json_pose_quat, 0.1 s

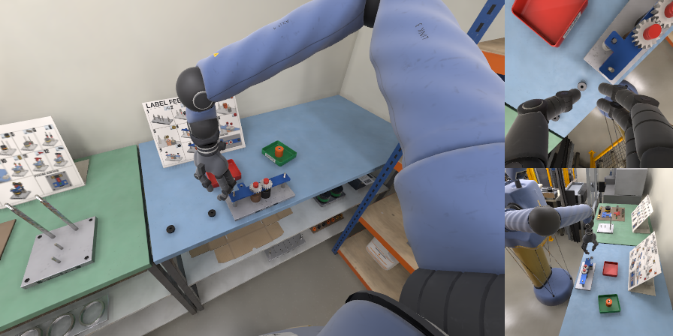R 600 -51 134, 0 0 -100, -72 -70 0, 29, tips 0 -26 176, 15 26 177, -15 26 177. Base. Camera 135 -29 674, 68 -23 -70, -32 -95 0
{"arm": {"position": [0.600, -0.051, 0.134], "rotation": [0.002, -0.921, 0.390, -0.001], "gripper": 0.029, "thumb": [0.000, -0.026, 0.176], "index": [0.015, 0.026, 0.177], "middle": [-0.015, 0.026, 0.177]}, "base": [0.000, 0.000, 0.000]}

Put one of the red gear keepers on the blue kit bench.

{"arm": {"position": [0.604, -0.103, 0.146], "rotation": [0.001, -0.867, 0.499, 0.004], "gripper": 0.030, "thumb": [0.000, -0.027, 0.177], "index": [0.015, 0.026, 0.178], "middle": [-0.015, 0.025, 0.178]}, "base": [0.000, 0.000, 0.001]}
